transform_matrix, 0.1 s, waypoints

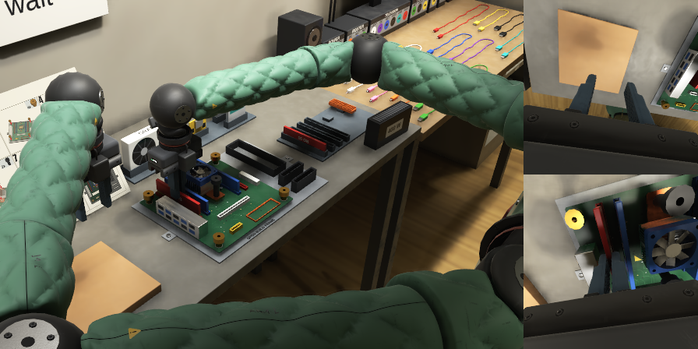R 789 99 57, 0 0 -100, -6 -100 0, 5. L 758 337 175, 0 0 -100, -6 -100 1, 42. Camera 50 830 823, 48 -67 -57, -80 -60 3
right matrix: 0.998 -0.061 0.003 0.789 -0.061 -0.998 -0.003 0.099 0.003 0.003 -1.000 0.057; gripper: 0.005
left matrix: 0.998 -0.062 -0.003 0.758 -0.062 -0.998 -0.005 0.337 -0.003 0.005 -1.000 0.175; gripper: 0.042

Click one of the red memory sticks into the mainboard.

right matrix: 0.998 -0.055 0.002 0.788 -0.055 -0.998 0.005 0.098 0.002 -0.005 -1.000 0.048; gripper: 0.000
left matrix: 0.998 -0.061 0.000 0.758 -0.061 -0.998 -0.011 0.337 0.001 0.010 -1.000 0.175
